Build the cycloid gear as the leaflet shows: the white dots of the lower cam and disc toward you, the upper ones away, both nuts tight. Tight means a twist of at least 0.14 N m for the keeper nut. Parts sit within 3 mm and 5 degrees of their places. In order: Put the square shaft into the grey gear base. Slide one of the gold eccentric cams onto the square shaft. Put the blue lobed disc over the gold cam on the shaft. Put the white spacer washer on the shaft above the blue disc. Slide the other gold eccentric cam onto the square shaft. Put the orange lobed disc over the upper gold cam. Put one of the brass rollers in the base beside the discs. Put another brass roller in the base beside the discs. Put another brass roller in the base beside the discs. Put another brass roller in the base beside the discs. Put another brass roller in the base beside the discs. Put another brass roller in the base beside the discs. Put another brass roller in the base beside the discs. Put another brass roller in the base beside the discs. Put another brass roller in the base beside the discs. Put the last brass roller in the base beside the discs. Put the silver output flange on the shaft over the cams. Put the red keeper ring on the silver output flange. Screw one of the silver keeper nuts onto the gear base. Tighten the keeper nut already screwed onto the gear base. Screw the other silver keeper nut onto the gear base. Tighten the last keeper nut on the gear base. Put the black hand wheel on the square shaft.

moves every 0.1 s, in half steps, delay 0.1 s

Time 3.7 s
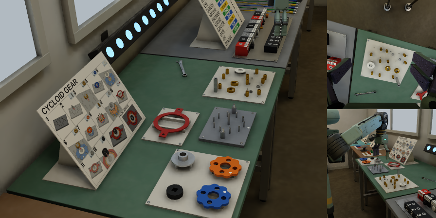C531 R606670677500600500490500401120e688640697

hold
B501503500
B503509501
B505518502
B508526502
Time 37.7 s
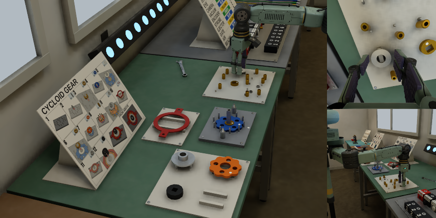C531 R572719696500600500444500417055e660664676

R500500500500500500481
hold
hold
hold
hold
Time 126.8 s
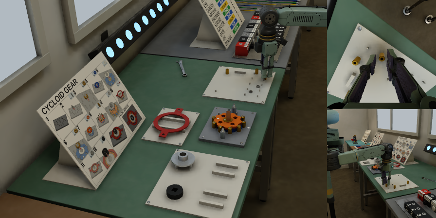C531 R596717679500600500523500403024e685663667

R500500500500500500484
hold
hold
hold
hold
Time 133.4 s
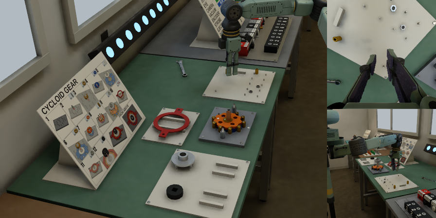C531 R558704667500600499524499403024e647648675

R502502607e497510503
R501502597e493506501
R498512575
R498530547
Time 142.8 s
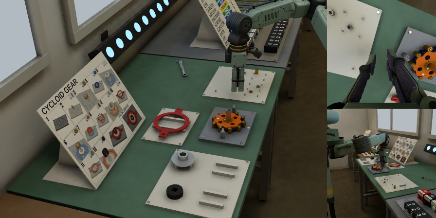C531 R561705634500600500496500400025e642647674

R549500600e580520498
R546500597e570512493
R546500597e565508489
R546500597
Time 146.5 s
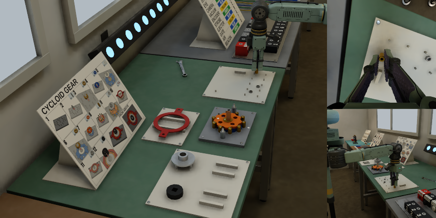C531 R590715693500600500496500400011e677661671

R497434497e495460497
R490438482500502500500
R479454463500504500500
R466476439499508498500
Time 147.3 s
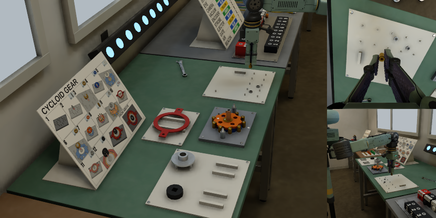C531 R578700673501600501488501401011e669650672

R445498402498512501500e436480508
R447498404498510501500
R447500404498510501500
R448500405500510500500e421480499
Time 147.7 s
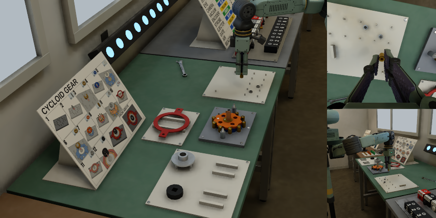C531 R566700651500600501479501402011e655646674

R446498406500512500500e417476495
R447498404498512501500e416480491
R448498405498510501500e413482485
R446498406498510501500e411482479
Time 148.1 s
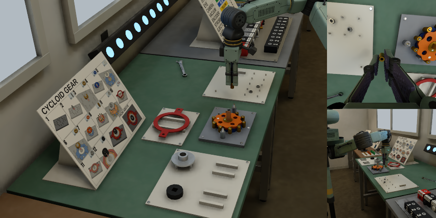C531 R554700630501600501471501404011e636641673

R448498408498510501500e410486475
R451500413498510501500e408514479
R459504424498508501500e418528481
R473520450498506501500e443522483
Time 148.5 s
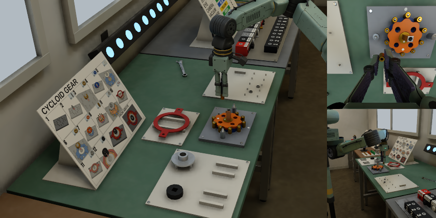C531 R543700611500600500464500407011e616639668

R485536473e471514491
R494536490
R497528497
R500516500500500500500
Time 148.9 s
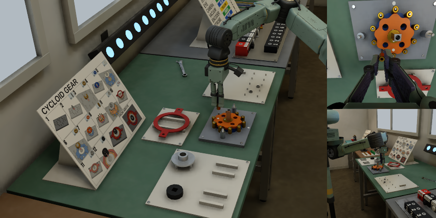C531 R540706605500600500462500408011e607643666

hold
hold
hold
R501504502
R501508502
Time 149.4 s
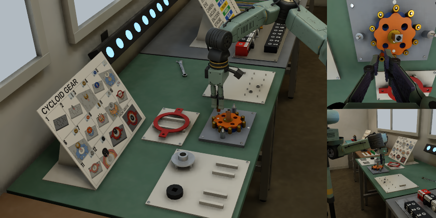C531 R540708605500600500462500408011e607644666

R500512500
R500514500
R502518499
R502522499
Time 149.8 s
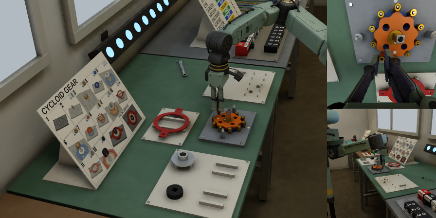C531 R540711606500600500462500408011e607646666

R500518500
R500512500
R500506500
hold
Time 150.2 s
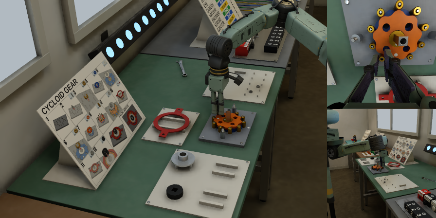C531 R540714605500600500462500408011e607648666

hold
R500500500500500500515
R500500500500500500507
hold
hold
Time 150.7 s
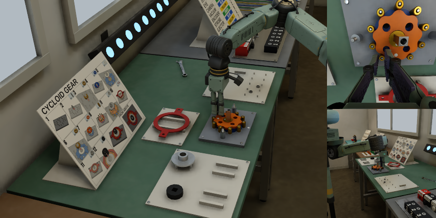C531 R540714605500600500462500408016e607648666

R500498500
R500488500
R500472500
R500448497e502474493
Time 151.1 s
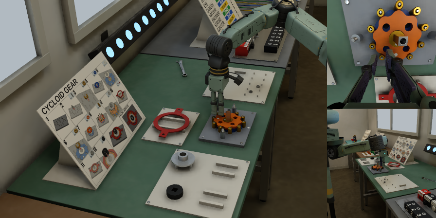C531 R540713605500600500462500408019e607648666

R497432490500496500530e498464489
R488444468500482500500e477472480
R480466443500468500500e453486469
R472484418500456500500e430500458
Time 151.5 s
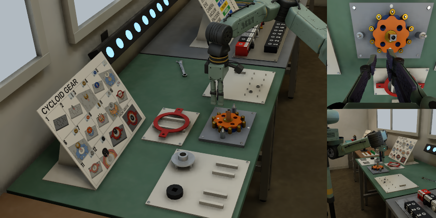C531 R539701602500600500468500405026e605642664

R467496400500448500500e418504447
R463502392500444500500e410510435
R465502391500442500500e415510428
R465500391500440500500e421510423
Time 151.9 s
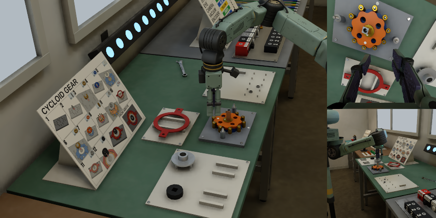C531 R532699582500600500505500400049e588642652

R466502395498442501500e429514424
R470510410498452501500e443518433
R477522433498464501500e459516446
R486542459498478501500
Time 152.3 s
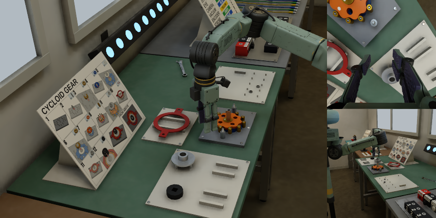C531 R524700559501600501545500411049e572645636

R493558482498490501500
R498552494
R500534500
R501516502
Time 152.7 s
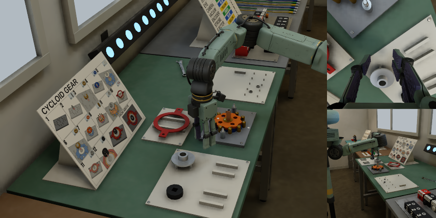C531 R522710554501600500555500416049e567651632

R501506502
hold
hold
R489500493
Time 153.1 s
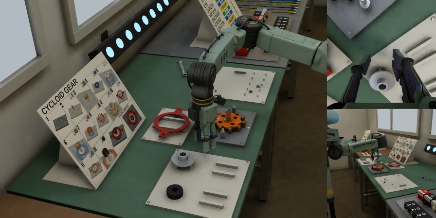C531 R522713554500600500555500416049e567652632

R476500484500498500500
R461500470e479498460
R446500459e472498442
R444500459501500502500e473504441
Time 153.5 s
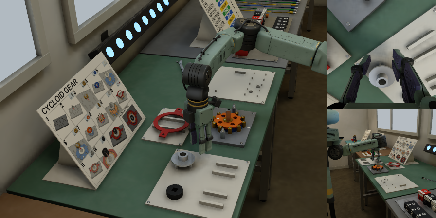C531 R517713550501600500555499417049e565652627

R448502463e476504441
R462504474
R476504484
R489508493
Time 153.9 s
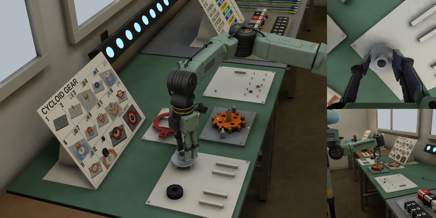C531 R507713542501600501555500417049e560653615

R496510498
hold
hold
hold
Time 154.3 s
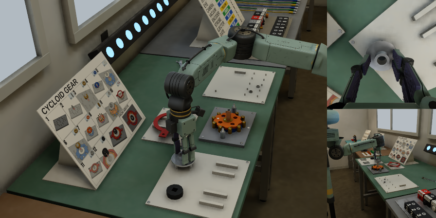C531 R505715542500600500555500417049e559654614

R500500500500500500475
hold
hold
hold
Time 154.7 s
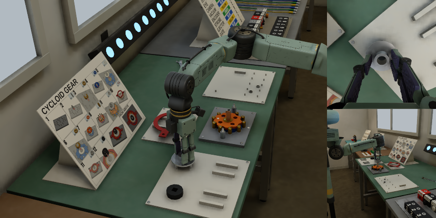C531 R505715542500600500555500417038e559654614

hold
hold
hold
hold
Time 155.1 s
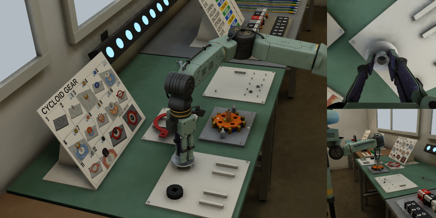C531 R505715542500600500555500417030e559654614

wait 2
R500488500
R500470500
R500440500
R501418502e507460496
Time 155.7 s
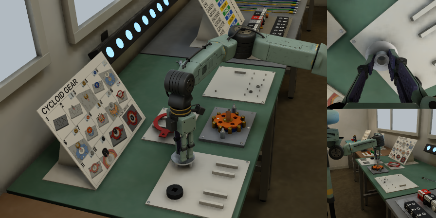C531 R505712542500600500555500417030e559653614

R509418511500502500500e511454504
R521432524500504500500e517462523
R539458548500508500500e526474552
R555482571502514499500e539484580
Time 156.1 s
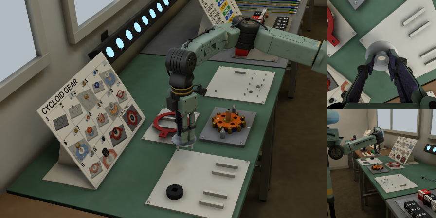C531 R507695544500600500554500416030e562645616

R567494585499518498500e551490596
R570498588499518498500e558492595
R572498591500518497500e564492590
R574498592500518497500e571498589
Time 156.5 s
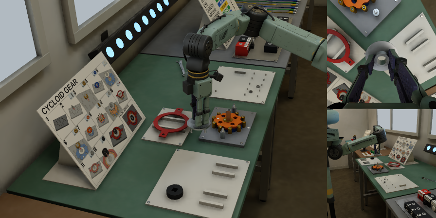C531 R521693561499600500544500410030e573642635

R575498594500518497500e578500586
R572500591500516497500e583500576
R567500585500516497500e583502566
R561502577500516497500e581502557
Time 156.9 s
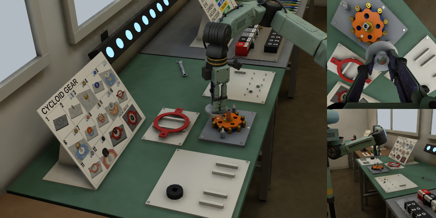C531 R537692581499600500532500405030e590641654

R545518556502512499500e558510540
R526534533502506499500e532520525
R509538513e510518512
R503532503
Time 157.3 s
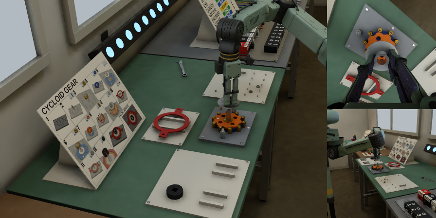C531 R547696593500600500523500403030e604644664

R500518500
hold
hold
R500504500500502500500
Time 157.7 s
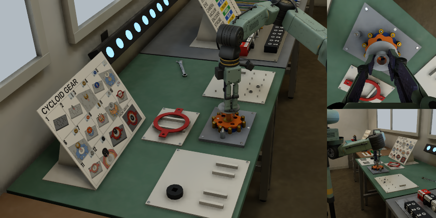C531 R548700594500600500523500403030e604646664

R498512501
R498514501
R499514498
R502520499
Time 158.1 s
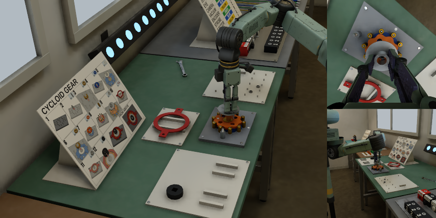C531 R547703594500600500522500403030e603647665

R500524500
R500522500
R500520500
R500520500
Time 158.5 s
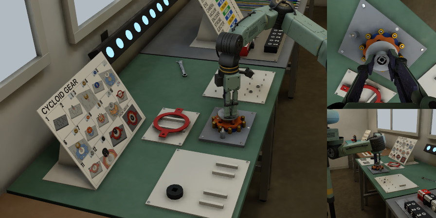C531 R547708594500600500522500403030e603649665

R500520500
R500518500e501504502
R500516500e501502502
R500510500e501502502
